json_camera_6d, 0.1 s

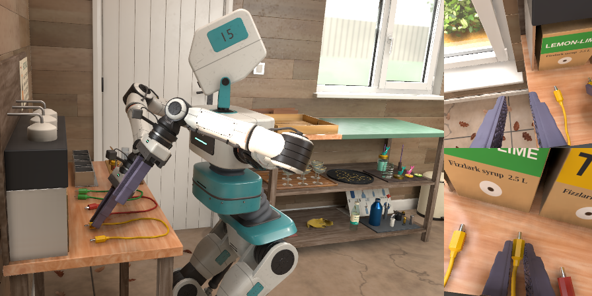R -373 219 1267, -55 83 -7, -46 -23 86, 17. L -256 120 1077, -57 82 -2, -36 -24 90, 34. Base. Camera 551, 6 -97 -23
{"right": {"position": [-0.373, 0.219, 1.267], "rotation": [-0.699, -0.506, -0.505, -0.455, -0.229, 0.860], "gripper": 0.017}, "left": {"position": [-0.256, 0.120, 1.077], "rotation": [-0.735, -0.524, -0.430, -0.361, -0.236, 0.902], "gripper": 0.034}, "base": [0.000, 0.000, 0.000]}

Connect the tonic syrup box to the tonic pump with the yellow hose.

{"right": {"position": [-0.376, 0.197, 1.277], "rotation": [-0.709, -0.507, -0.490, -0.448, -0.213, 0.868], "gripper": 0.000}, "left": {"position": [-0.271, 0.136, 1.102], "rotation": [-0.715, -0.512, -0.475, -0.417, -0.233, 0.879], "gripper": 0.034}, "base": [0.000, 0.000, 0.000]}
